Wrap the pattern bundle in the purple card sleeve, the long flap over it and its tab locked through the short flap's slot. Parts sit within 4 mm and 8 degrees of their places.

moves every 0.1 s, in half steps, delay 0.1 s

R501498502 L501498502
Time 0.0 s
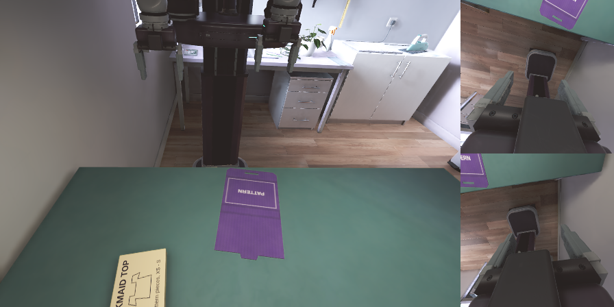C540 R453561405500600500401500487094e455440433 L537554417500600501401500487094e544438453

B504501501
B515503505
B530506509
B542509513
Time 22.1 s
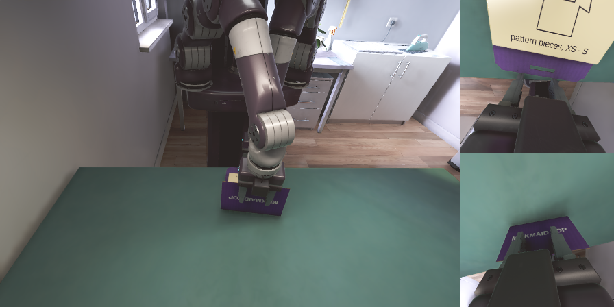C540 R523612334503599516401501510054e501511372 L530627385501600509400500508053e539505402

R498574490484504498500
R497556488472502500500
R499530496477502501500
R500508506
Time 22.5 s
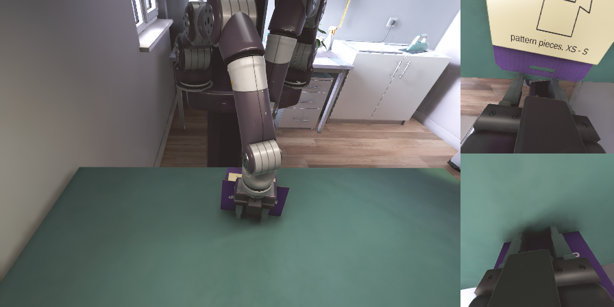C540 R522627332504600505401503512054e503516371 L530627385501600509400500508053e539505402

R502492510508500493500
R503486512522498485500
R502480516523498476500
R504476520516498470500
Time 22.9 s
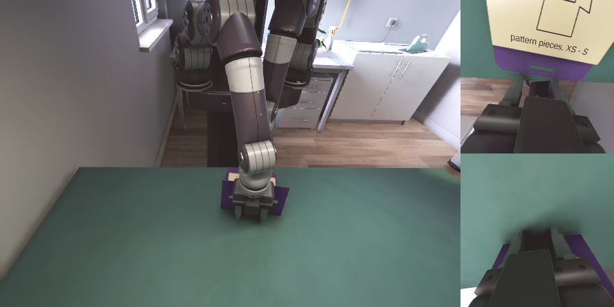C540 R522625333511599511401510511054e499515369 L530627385501600509400500508053e539504402

R504476526503494469500
R503482529493490471500
R503492529488484477500
R503500525489480483500
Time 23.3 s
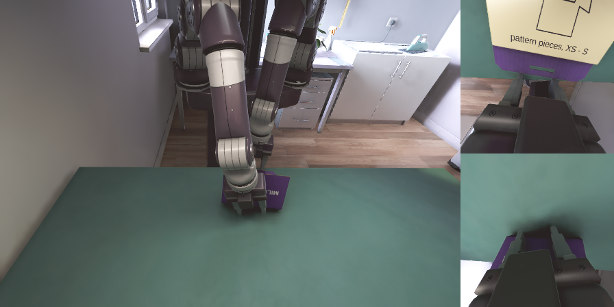C540 R523621337531594512405531504054e493511371 L530627385501600509400500508053e539505402

R504506520487478488500
R505510513484478493500
R504514509483486494500 L500502500
R502516506481494495500
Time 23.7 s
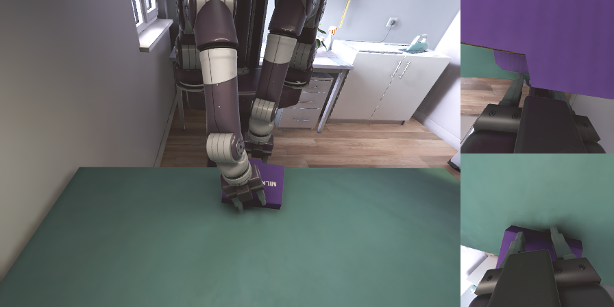C540 R524622340537593507408537486054e492510372 L530627385501600509400500508053e539505402

R500512504 L501500502
R500508504494500500500
hold
hold
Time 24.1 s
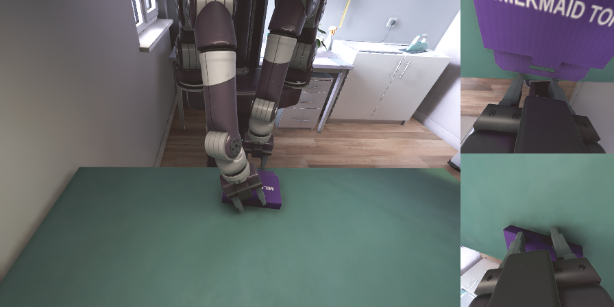C540 R524623340539592500409538482054e492510374 L530627385501600509400500508053e539504402

hold
L497498503501506504500
L495498504500510506500
R500508504 L497500499500510504500
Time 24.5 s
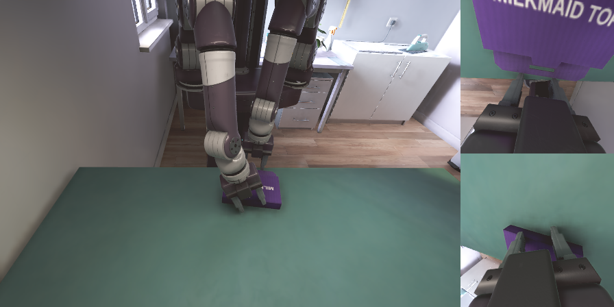C540 R524623341539592501410539482054e492510374 L529627386500600509401499511054e540504402

L498500494500508500500
L498498490
L498496490499502498500
L497494493498500494500
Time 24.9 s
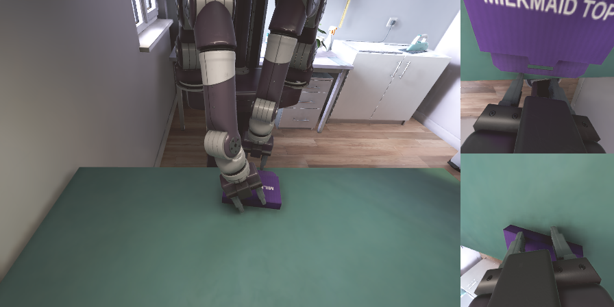C540 R524623340539592500410538482055e492510374 L529627386500599510401499515054e539505402

L497494493496500491500
L497494493496502489500
L495494493494500490500
L495494493495490493500
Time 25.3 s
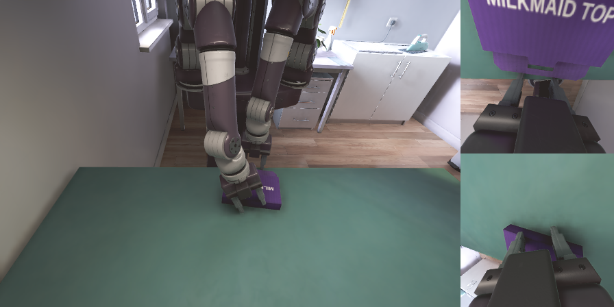C540 R524623340539592500410538481055e492510374 L529626385508599509401506514054e536505403

L495494493497484497500
L499492496496488501500
R500508504 L499488498494496507500
L500486496491502510500
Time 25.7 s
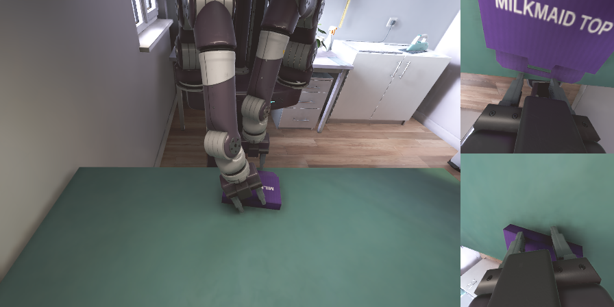C540 R524623340539592500410538482055e492510374 L528625384508599507400508506054e537503404

L501484493490504508500
L502488495
L501494497499502503500
L500498500
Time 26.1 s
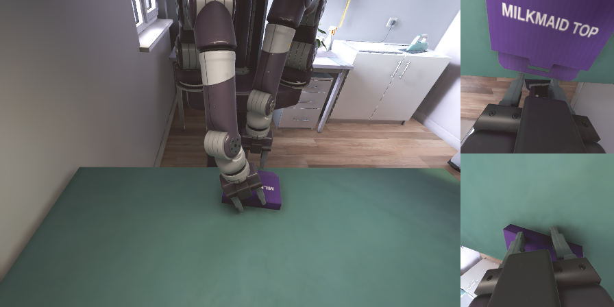C540 R524623341539592500410538482055e492510374 L529623383503600502400503507054e539501405

L501500502500500500500
hold
hold
hold
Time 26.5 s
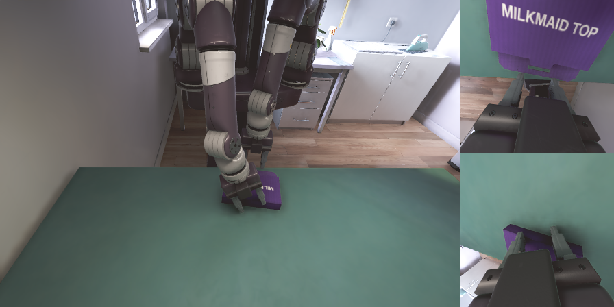C540 R524623341539592500410538482055e492510374 L529623383503600502400503507054e539501405

hold
L498498501
L496500501
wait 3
L503502512501502502500
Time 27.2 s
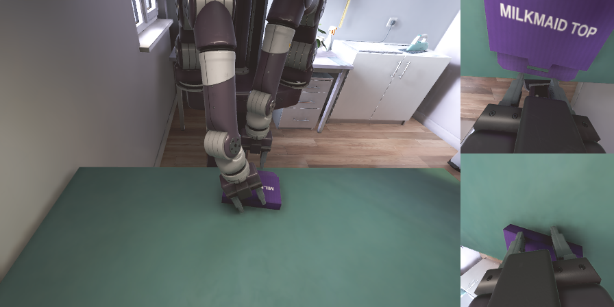C540 R524623341539592500410538482055e492510374 L528623383503600502400503507054e539501405

L504508522501502504500
L504512520501502504500
L503514514501504504500
L502514506500504504500
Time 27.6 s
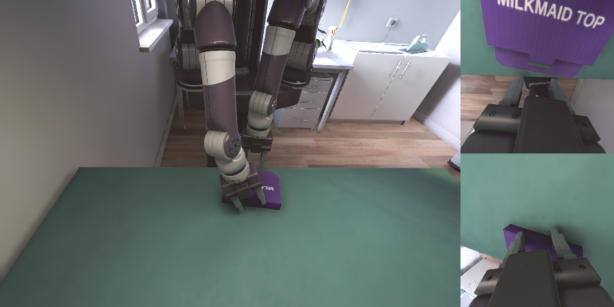C540 R524623341539592500410538482055e492510374 L529625386501600503400501509054e539502405

L501512504500504504500
L501510502501504504500
L500506500501504502500
L500502496501504502500
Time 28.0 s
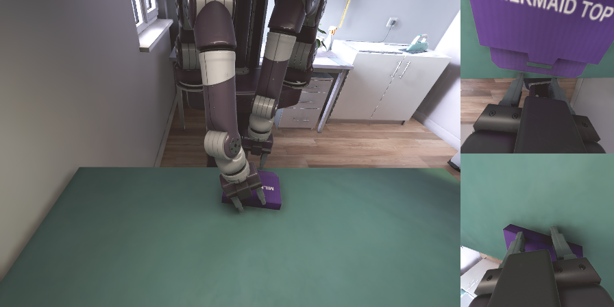C540 R524623341539592500410538482055e492510374 L529627386498600504401498512053e539504404

L499504492500506500500
L499504487498506501500
L498504484496506501500
L499502487497504503500
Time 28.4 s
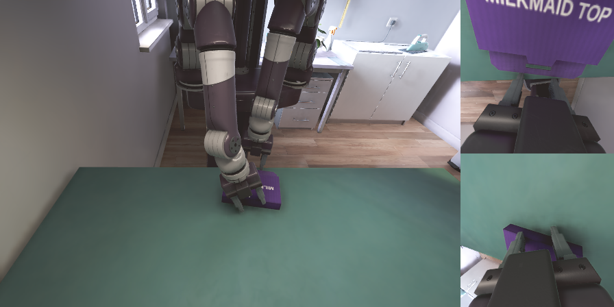C540 R523623341539592500409538482055e492510374 L529627386499600504401498515053e539504403

hold
hold
hold
L497502488496502500500
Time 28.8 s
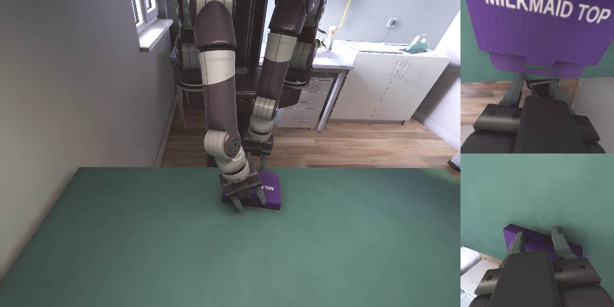C540 R523623341539592500409538482055e492510374 L529627386499600504401498515053e540504403

L497500488492502497500
L498496490491502495500
L496494491493502492500
L495494493494502491500
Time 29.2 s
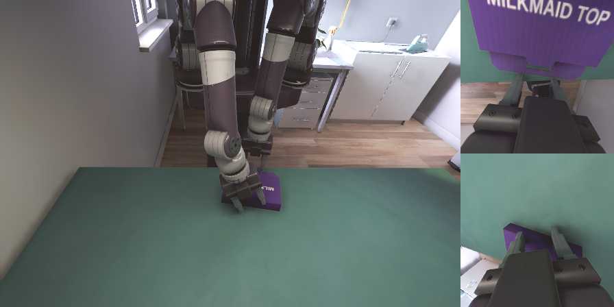C540 R523623340539592500409538481055e492510374 L530627385503600502401502515054e538504404

Re504506500 L494494491494498491500e484496502
L494494491495490493500e487496499
L493494492497486497500
L495490493497490503500
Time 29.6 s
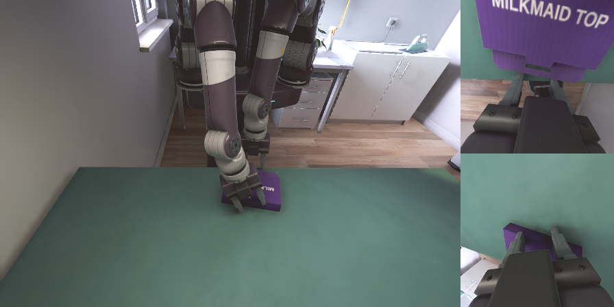C540 R523623340539592500409538481055e492510374 L529627384509600501401509510053e535504404

L496484491497496508500
L497480486497500510500
L498480484497502510500
hold
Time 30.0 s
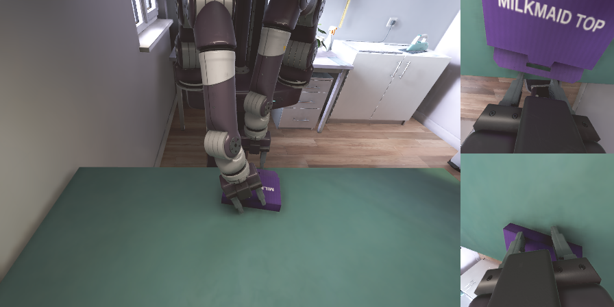C540 R523623340539592499409538481055e492510374 L529624384505600501400505509053e538501404

L498494490
hold
hold
hold
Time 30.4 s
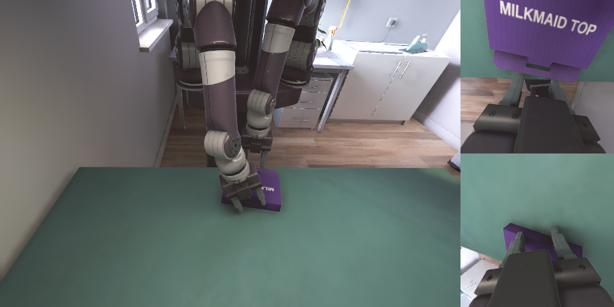C540 R523623340539592499409538481055e492510374 L529623383503600501400503510053e538500404

L501494487495500504500
R500508506 L503488480494502507500
R499508507503504501500 L501486476491502506500
R499508507 L499492477490500502500
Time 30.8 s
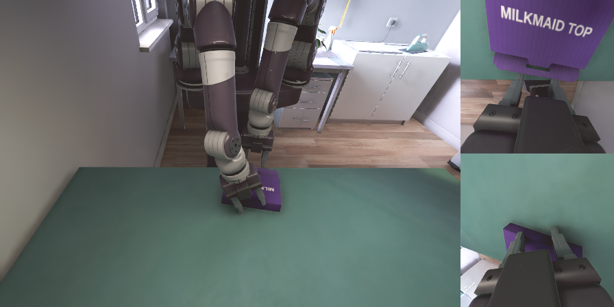C540 R523623340539592499409538481055e492510374 L529621381500600499401500511054e540499405

R499508507503504503500 L497498477
R498508505503504503500 L497506477
R498508505503506501500 L499516477500498500500
R499508503503506501500 L498518479502498499500
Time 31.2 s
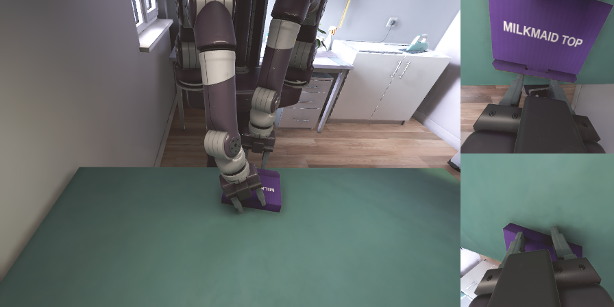C540 R523623340539592499409538483055e491510374 L528621377499600496401500512054e540500403

R500506504 L499514481504498499500
R500506504501506504500 L498510484504498499500
L499506487
R499506509
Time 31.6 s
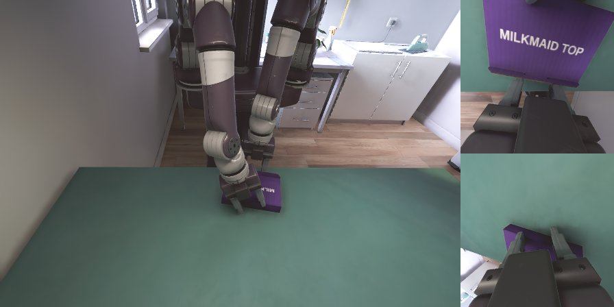C540 R523623339539592498409538486054e491510374 L528623374499600499401499512053e540502401

L502500506502498499500
L502496516506498498500
R499506507501498502500 L503494518
hold
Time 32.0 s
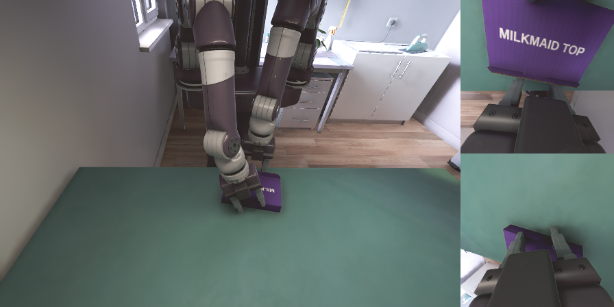C540 R523623339539592498409538487054e491510374 L528623376500600501401500511054e540502401

L500496506
hold
L501498502
hold
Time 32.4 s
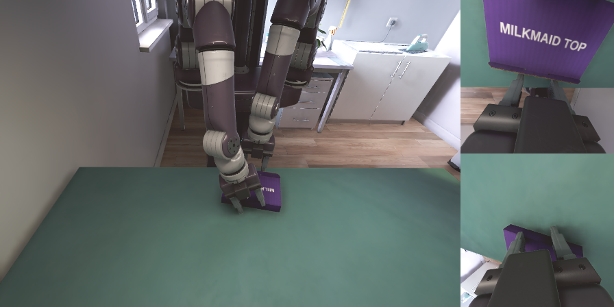C540 R523623340539592498409539486054e491510374 L528622376500600501401500511054e540501402

R500504504 L501498502502500499500
R499496503 L501490514504500500500
R499486496500500504540 L504482526506500500540
R496472489500500504500 L507474529508500499500
R489458483502500506500 L511466528508500499500
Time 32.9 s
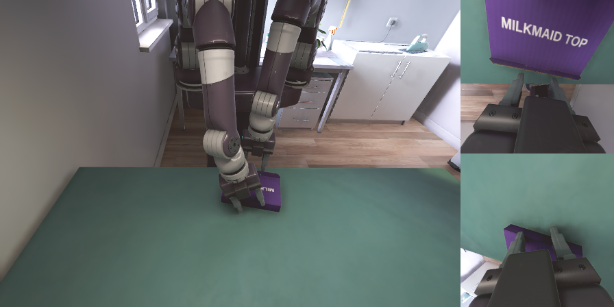C540 R523622339538593499408537486071e491508375 L529620380501600505401500511071e541498404

R474444474504502509500 L518454523508500499500
R462434465506504515500 L523446519508500499500
R462436465507504517500 L522450517
R467448472504504516500 L518460512504500499500
